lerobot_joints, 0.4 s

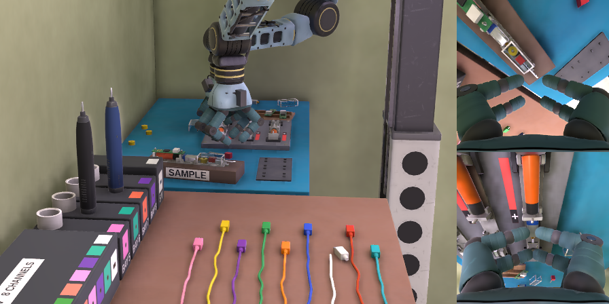R joints 4 2 -42 87 -4 -96 43, 338 -68 23, 0 -19 -98, 100 -2 0, 6, tips 19 -11 108, 19 11 108, -19 6 108, -19 -7 108. L joints 68 70 -119 121 -128 54 -75, 291 279 74, 0 0 -100, -77 -64 0, 22, tips 19 19 109, 19 -19 109, -19 -19 109, -19 19 109. Torso joints 905. Base. Camera 160 1763 526, 9 -95 -30, -100 -9 0
{"right_j1.pos": 4.3, "right_j2.pos": 2.3, "right_j3.pos": -42.5, "right_j4.pos": 87.3, "right_j5.pos": -3.7, "right_j6.pos": -96.3, "right_j7.pos": 42.9, "right_grip.pos": 5, "right_thumb_x.pos": 18.5, "right_thumb_y.pos": -11.2, "right_thumb_z.pos": 108.3, "right_index_x.pos": 18.6, "right_index_y.pos": 10.9, "right_index_z.pos": 108.3, "right_middle_x.pos": -18.6, "right_middle_y.pos": 6.5, "right_middle_z.pos": 107.7, "right_ring_x.pos": -18.6, "right_ring_y.pos": -7.2, "right_ring_z.pos": 107.6, "left_j1.pos": 67.7, "left_j2.pos": 69.6, "left_j3.pos": -118.9, "left_j4.pos": 120.6, "left_j5.pos": -127.9, "left_j6.pos": 54.3, "left_j7.pos": -74.6, "left_grip.pos": 20, "left_thumb_x.pos": 18.7, "left_thumb_y.pos": 19.5, "left_thumb_z.pos": 109.3, "left_index_x.pos": 18.6, "left_index_y.pos": -19.0, "left_index_z.pos": 109.2, "left_middle_x.pos": -18.6, "left_middle_y.pos": -19.0, "left_middle_z.pos": 109.3, "left_ring_x.pos": -18.6, "left_ring_y.pos": 18.7, "left_ring_z.pos": 109.2, "t1.pos": 904.9, "forward.pos": 0.0, "left.pos": 0.0, "turn_left.pos": 0.0}

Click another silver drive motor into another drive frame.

{"right_j1.pos": 4.2, "right_j2.pos": 2.4, "right_j3.pos": -42.4, "right_j4.pos": 87.4, "right_j5.pos": -3.7, "right_j6.pos": -96.3, "right_j7.pos": 42.8, "right_grip.pos": 17, "right_thumb_x.pos": 18.5, "right_thumb_y.pos": -16.7, "right_thumb_z.pos": 108.3, "right_index_x.pos": 18.6, "right_index_y.pos": 18.1, "right_index_z.pos": 108.4, "right_middle_x.pos": -18.6, "right_middle_y.pos": 17.0, "right_middle_z.pos": 108.1, "right_ring_x.pos": -18.6, "right_ring_y.pos": -17.0, "right_ring_z.pos": 108.1, "left_j1.pos": 67.7, "left_j2.pos": 69.6, "left_j3.pos": -118.9, "left_j4.pos": 120.6, "left_j5.pos": -127.9, "left_j6.pos": 54.3, "left_j7.pos": -74.6, "left_grip.pos": 20, "left_thumb_x.pos": 18.9, "left_thumb_y.pos": 20.2, "left_thumb_z.pos": 109.3, "left_index_x.pos": 18.6, "left_index_y.pos": -19.5, "left_index_z.pos": 109.4, "left_middle_x.pos": -18.6, "left_middle_y.pos": -18.7, "left_middle_z.pos": 109.1, "left_ring_x.pos": -18.6, "left_ring_y.pos": 18.3, "left_ring_z.pos": 108.9, "t1.pos": 904.9, "forward.pos": 0.1, "left.pos": 0.0, "turn_left.pos": 0.0}
